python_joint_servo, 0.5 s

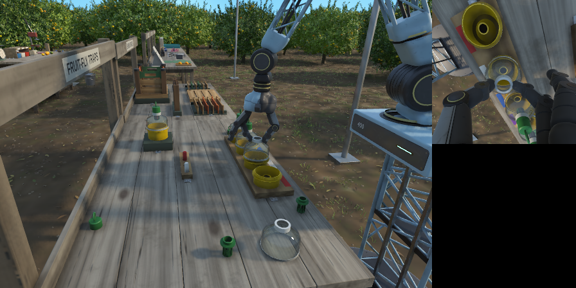R joints 13 22 -8 132 6 26 -3, 502 -169 142, 1 -1 -100, 92 -39 1, 32, tips 0 -30 175, 30 95 176, 0 26 178, -30 98 175. Torso joints 544. Base. Camera 757 779 518, -10 -92 -39, -100 10 1
arm.servo_j([0.229, 0.384, -0.146, 2.298, 0.097, 0.453, -0.049])
arm.gripper.move(0.032)
arm.move_thumb(0.000, -0.030, 0.175)
arm.move_index(0.030, 0.095, 0.176)
arm.move_middle(0.000, 0.026, 0.178)
arm.move_ring(-0.030, 0.098, 0.175)
torso.move(0.544)
base.move(0.000, 0.000, 0.000)

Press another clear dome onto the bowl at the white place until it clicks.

arm.servo_j([0.240, 0.426, -0.134, 2.301, 0.110, 0.409, -0.060])
arm.gripper.move(0.017)
arm.move_thumb(0.000, -0.018, 0.172)
arm.move_middle(0.000, 0.008, 0.172)
